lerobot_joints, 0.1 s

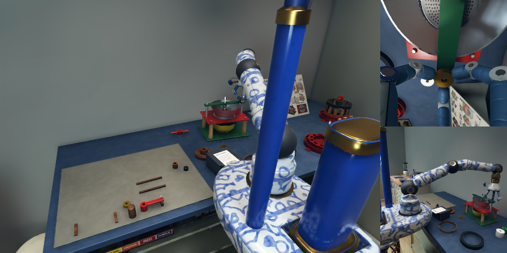R joints 10 60 -43 45 36 84 -4, 624 -261 195, 0 0 -100, 82 -57 0, 27, tips 0 -21 132, 18 11 133, -18 11 132. Torso joints 592. Base. Camera -415 500 686, 82 -34 -47, -39 -92 0
{"j1.pos": 9.6, "j2.pos": 59.8, "j3.pos": -43.0, "j4.pos": 45.2, "j5.pos": 36.4, "j6.pos": 84.4, "j7.pos": -4.2, "grip.pos": 19, "thumb_x.pos": 0.0, "thumb_y.pos": -21.4, "thumb_z.pos": 132.2, "index_x.pos": 18.4, "index_y.pos": 10.9, "index_z.pos": 132.9, "middle_x.pos": -18.4, "middle_y.pos": 10.5, "middle_z.pos": 132.4, "t1.pos": 591.6, "forward.pos": 0.0, "left.pos": 0.0, "turn_left.pos": 0.0}

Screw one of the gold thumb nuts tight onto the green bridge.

{"j1.pos": 9.6, "j2.pos": 59.9, "j3.pos": -43.1, "j4.pos": 45.2, "j5.pos": 36.4, "j6.pos": 84.4, "j7.pos": -3.6, "grip.pos": 14, "thumb_x.pos": 0.0, "thumb_y.pos": -18.4, "thumb_z.pos": 132.2, "index_x.pos": 15.8, "index_y.pos": 9.3, "index_z.pos": 132.8, "middle_x.pos": -14.4, "middle_y.pos": 8.6, "middle_z.pos": 132.4, "t1.pos": 591.6, "forward.pos": 0.0, "left.pos": 0.1, "turn_left.pos": 0.0}
